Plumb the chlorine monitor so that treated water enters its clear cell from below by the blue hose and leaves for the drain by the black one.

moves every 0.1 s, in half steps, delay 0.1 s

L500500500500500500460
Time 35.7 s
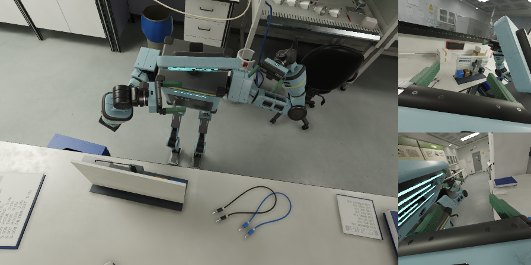C558 R504663387598508517516503401110e420726399 L585669417435508425425501566110e658727432

L501512484502500499460
L503530461506500495460
L504546437509502491460
L506556423511502490460
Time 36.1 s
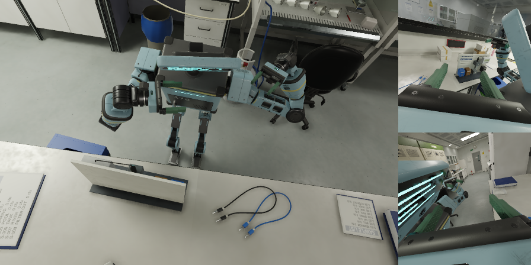C558 R504663387598508517516503401110e420726399 L586674411435512425425501566068e657730431

L505562417512500489471
L505564417512500489500
L507564416512500489500
L507564416512500489500
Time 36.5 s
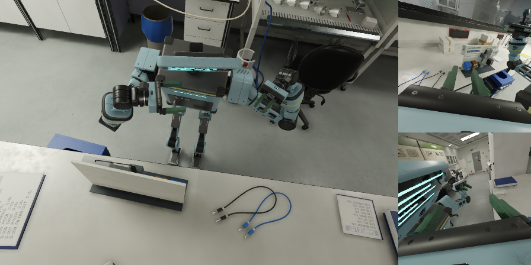C558 R504663387598508517516503401110e420726399 L587688393435524428426501567032e652744426

L507564416512500487500
L507562416512500487500
L507562416512500489500
L509562415512500489500
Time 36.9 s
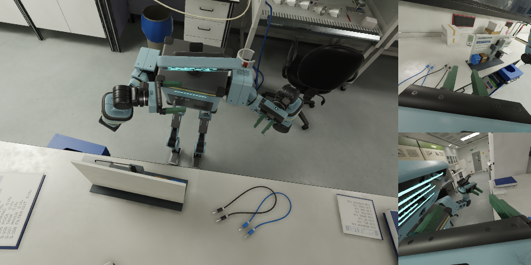C558 R504663387598508517516503401110e420726399 L588702375437536431427502568032e649752426

L509562415511500490500
L509562415511500490500
L507562416512500489500
L507562416512500487500
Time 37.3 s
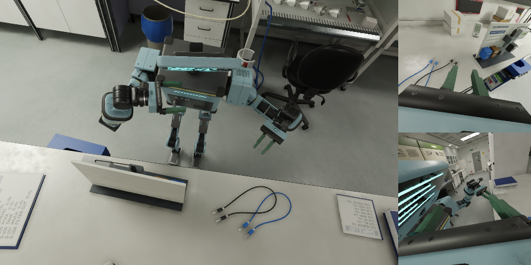C558 R504663387598508517516503401110e420726399 L589716356439547436428501569032e649753427

L509562415510500488500
L510560414511498490500e500474473
L510560414512498489500e492480462
L510560414512500489500e483488453
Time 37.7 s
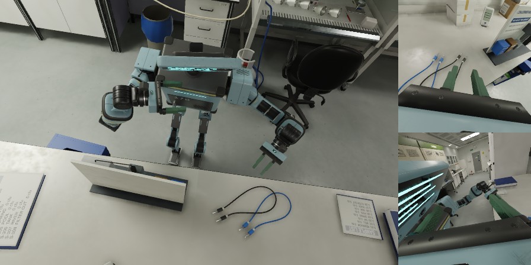C558 R504663387598508517516503401110e420726399 L590731338444558441428501570032e650748424

L509560415511500490500e469502444
L509560415511500490500
L510560414510500488500
L510560414512498487500
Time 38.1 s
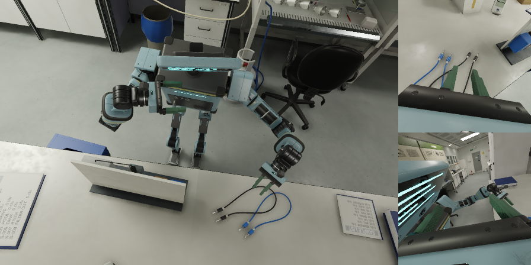C558 R504663387598508517516503401110e420726399 L592747317449569449430500571032e641748408

L510562414512498489500
L509560415511500490500
L509554424510500488500
L510546435508498489500
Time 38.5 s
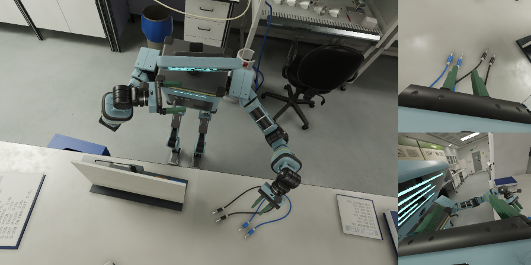C558 R504663387598508517516503401110e420726399 L593759302453576455430500572032e632747398

L507530456505498493500
L506510481
L504498496
hold
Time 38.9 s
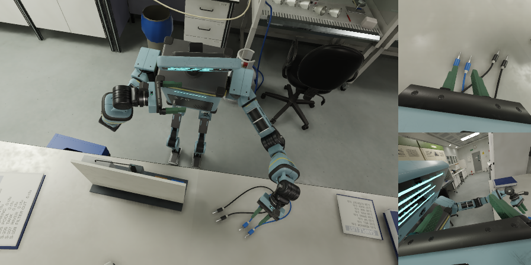C558 R504663387598508517516503401110e420726399 L594764294457580458430500572032e624745390

hold
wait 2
L500502500
L492518497500506500500
L482538496500514500500
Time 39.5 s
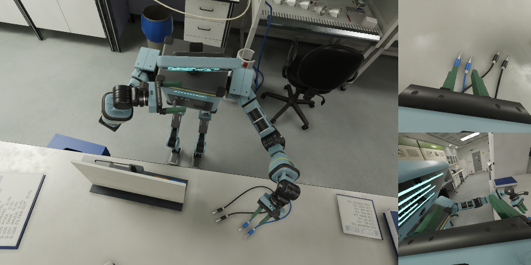C558 R504663387598508517516503401110e420726399 L594765294457580458430500572032e624745390

L476550497500516500500
L476550497500514500500
L479544495500510500500
L486534494500506500500
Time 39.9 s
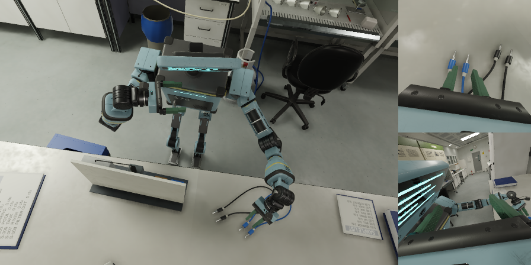C558 R504663387598508517516503401110e420726399 L589775293452580463439500579032e621747389

L489528492
L492524493
L494514496
hold
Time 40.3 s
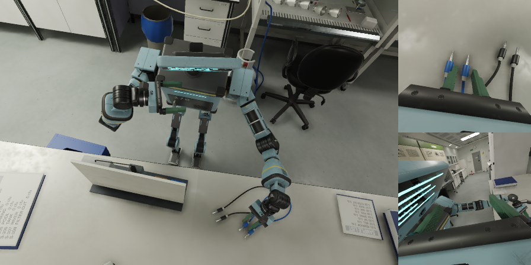C558 R504663387598508517516503401110e420726399 L586781292452580464440500580032e618749388

hold
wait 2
L502500499500500500468
hold
hold
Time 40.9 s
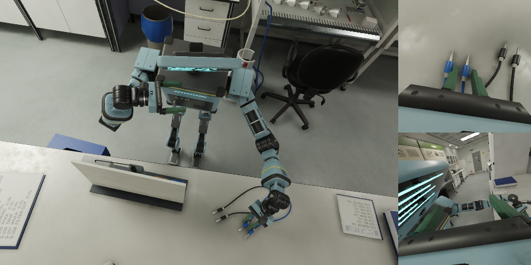C558 R504663387598508517516503401110e420726399 L586781292452580464440500580022e617749388

hold
hold
hold
L500486500
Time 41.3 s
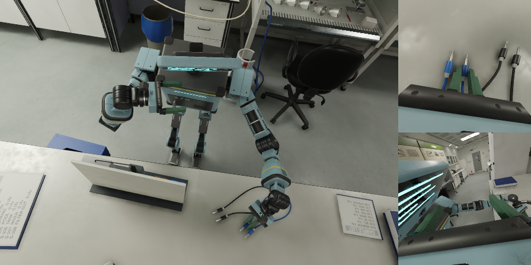C558 R504663387598508517516503401110e420726399 L586781292452580464440500580016e617749388

L503460501
L513436498500498500500
L525422496500496500500
L536414495501494502500e505460488
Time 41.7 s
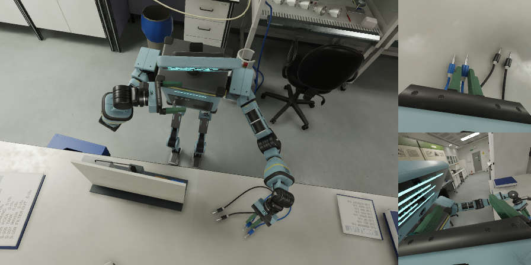C558 R504663387598508517516503401110e420726399 L589769291452580463439500579016e619743386

L542412494500492500500e503456487
L543412492500492500500
L545412491500492500500
L539422494500494500500
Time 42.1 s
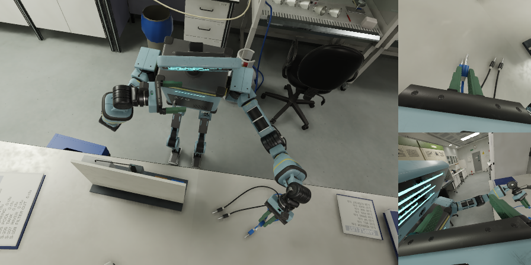C558 R504663387598508517516503401110e420726400 L597751290454579460435500576016e619735384

L533432494500494500500
L522454495
L510480497
L502496499
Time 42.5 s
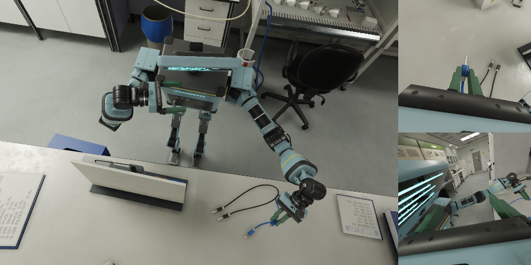C558 R504663387598508517516503401110e420726400 L604739288455579459432500573016e619724382

hold
hold
hold
hold
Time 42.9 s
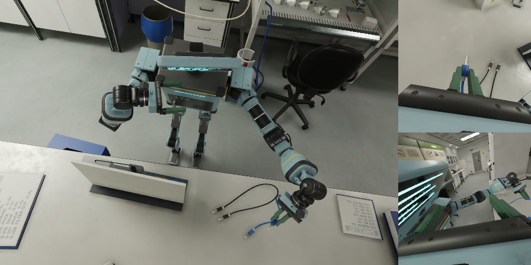C558 R504663387598508517516503401110e420726400 L604739288455579459432500573016e618724382

hold
hold
hold
L517488507
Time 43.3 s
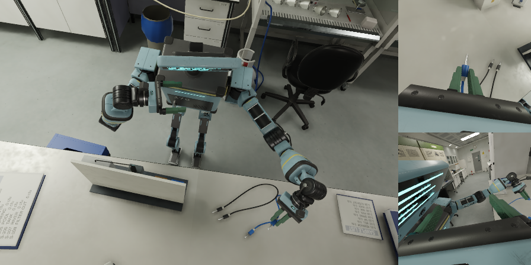C558 R504663387598508517516503401110e420726400 L604739288455579459432500573016e619724382

L535474511
L547464517
L550460519
L548464516
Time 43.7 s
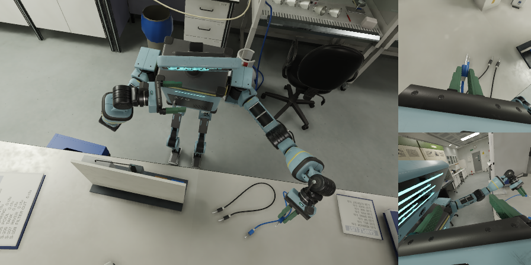C558 R504663387598508517516503401110e420726400 L613731292455579459432500573016e621718383

L540470513
L522484509
hold
hold
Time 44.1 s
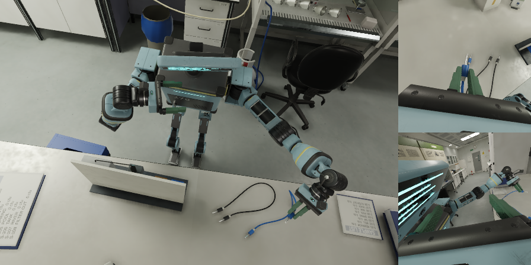C558 R504663387598508517516503401110e420726400 L619727294455579459432500574016e622714384

hold
hold
L500498500
hold
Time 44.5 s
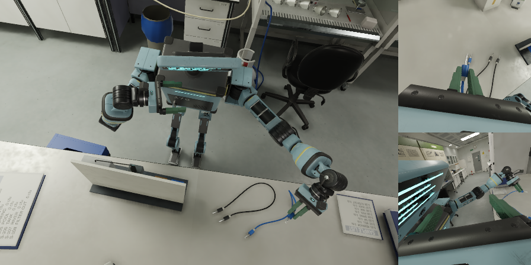C558 R504663387598508517516503401110e420726400 L619727293455579459432500573016e622714384

hold
hold
hold
hold
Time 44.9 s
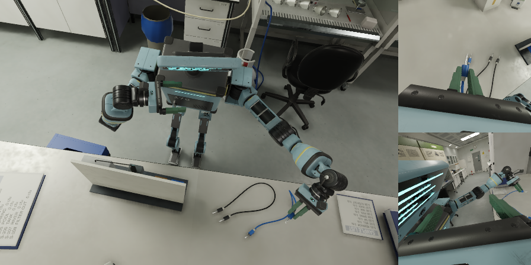C558 R504663387598508517516503401110e420726400 L619727293455579459432500573016e622714384

hold
hold
hold
hold
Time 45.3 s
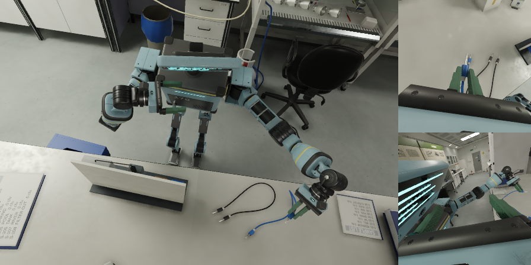C558 R504663387598508517516503401110e420726400 L619727293455579459432500573016e622714384

hold
hold
hold
hold
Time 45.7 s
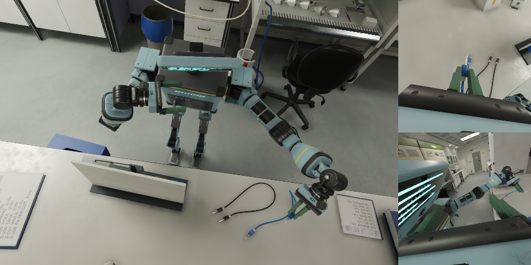C558 R504663387598508517516503401110e420726400 L619727293455579459432500573016e622714384

hold
hold
L470500504500498500500
L439500508
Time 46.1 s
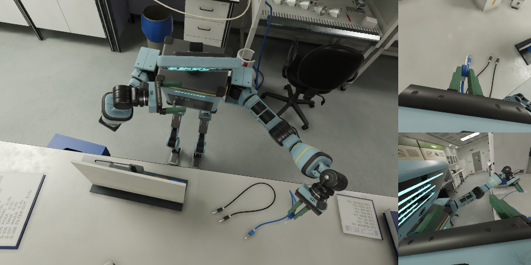C558 R504663387598508517516503401110e420726400 L618727293455579459432500573016e622714384

L415500514500496500500
L401500517500496500500e496552500
L395502517500496500500
L394500516501496502500
